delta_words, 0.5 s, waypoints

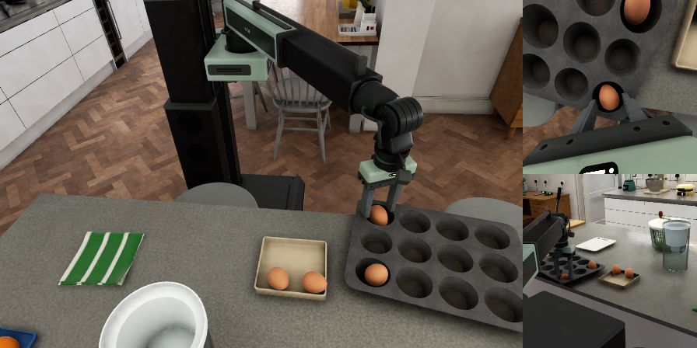R 243 609 557, 1 100 1, -97 1 -23, 53. Camera 1571, -4 65 76, 100 7 0

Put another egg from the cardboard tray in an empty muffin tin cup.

R up 28
